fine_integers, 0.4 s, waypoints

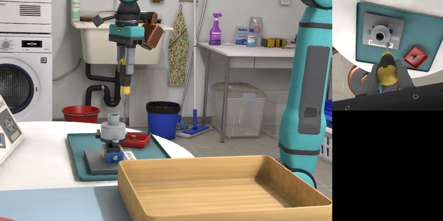R 561 -72 983, 0 0 -100, 37 -93 0, 31. Camera 874 1430 1217, -27 -94 -22, -96 27 5
56120,-7160,98315,-30828,-5841,10,3108

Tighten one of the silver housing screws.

56069,-6870,98368,-24334,-19934,17,2295
